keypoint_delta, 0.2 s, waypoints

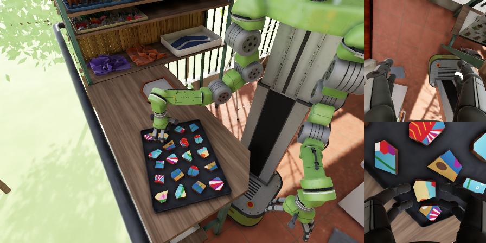R -108 840 722, 0 100 0, -27 0 -96, 52, tips 18 -34 134, 18 34 134, -18 34 133, -18 -34 133. L 391 833 291, 0 100 0, -73 0 68, 126, tips 18 74 147, 18 -74 147, -18 -74 147, -18 74 147. Base. Camera 872, -1 72 70, 100 1 0

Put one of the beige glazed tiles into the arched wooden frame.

R500504500498500496501500505t500499500i500500500m500500500r500500500 L500500500 B500500500
